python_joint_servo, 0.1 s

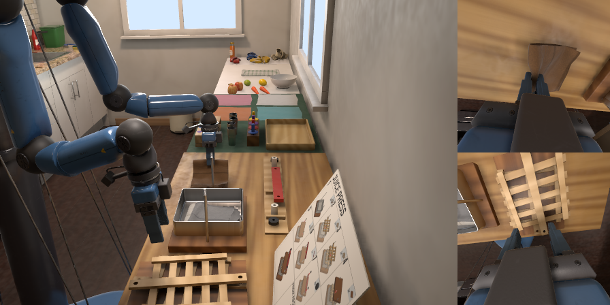R joints 25 -2 115 3 -106 -24, 413 -357 192, 14 0 -99, 0 -100 0, 59. L joints 12 9 79 4 -89 -13, 482 283 65, 0 -7 -100, -2 -100 7, 13. Torso joints 842. Base. Camera 602 -1129 709, -3 92 -40, 100 2 -3
right.servo_j([0.435, -0.028, 2.004, 0.058, -1.848, -0.417])
right.gripper.move(0.059)
left.servo_j([0.204, 0.158, 1.386, 0.070, -1.555, -0.222])
left.gripper.move(0.013)
torso.move(0.842)
base.move(0.000, 0.000, 0.000)

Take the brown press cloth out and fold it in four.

left.servo_j([0.204, 0.157, 1.391, 0.071, -1.561, -0.221])
left.gripper.move(0.006)
